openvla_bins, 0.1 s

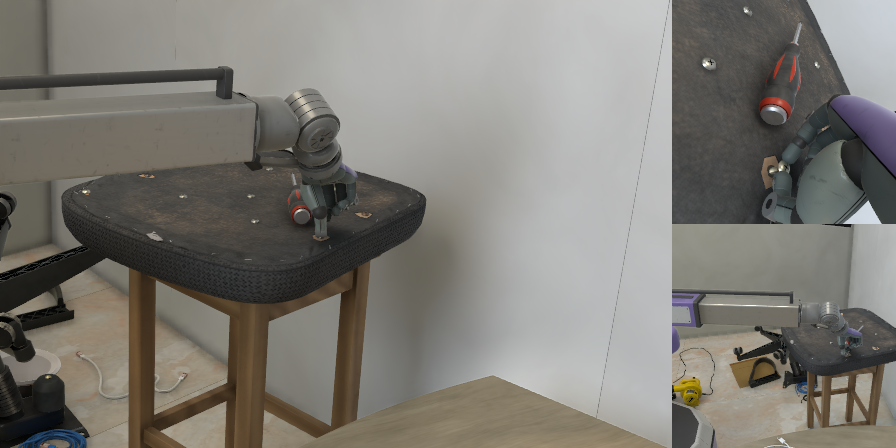R -17 13 1607, 12 94 33, 9 -34 94, 0, tips 17 36 105, 19 60 105, 6 36 87, -9 31 78, -18 32 70. Camera 783, 7 -93 -35

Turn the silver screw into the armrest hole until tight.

128 128 128 128 131 129 0 128 127 127 129 127 127 128 128 128 128 128 128 128 128 128
